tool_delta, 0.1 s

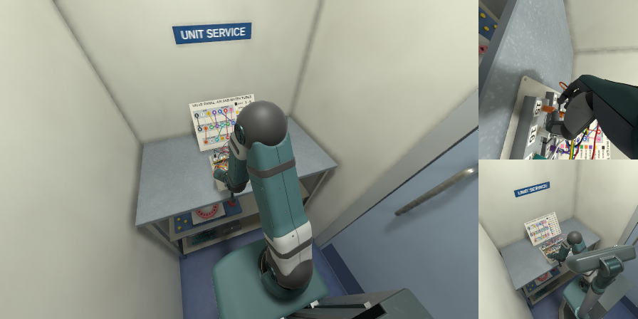R -71 680 520, 23 74 63, -92 -3 38, 10, tips 18 29 106, 17 64 108, 6 43 74. Base. Head -19 47. Camera 740, 0 73 68, 100 0 0

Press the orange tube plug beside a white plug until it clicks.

R502499513501500501501t499500501i500500500m500500500 B500500500
